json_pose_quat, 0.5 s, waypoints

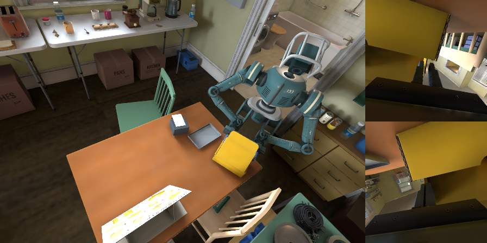R 495 -108 104, 99 2 -13, -1 100 3, 2. L 484 101 100, 99 6 -14, -6 100 -2, 13. Base. Camera 1362 -53 1147, -59 -28 -76, -58 80 16
{"right": {"position": [0.495, -0.108, 0.104], "rotation": [0.658, 0.004, 0.753, 0.015], "gripper": 0.002}, "left": {"position": [0.484, 0.101, 0.100], "rotation": [0.657, -0.031, 0.754, 0.014], "gripper": 0.013}, "base": [0.000, 0.000, 0.000]}

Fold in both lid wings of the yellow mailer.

{"right": {"position": [0.496, -0.109, 0.103], "rotation": [0.657, 0.005, 0.754, 0.011], "gripper": 0.000}, "left": {"position": [0.453, 0.102, 0.105], "rotation": [0.653, -0.026, 0.757, 0.015]}}
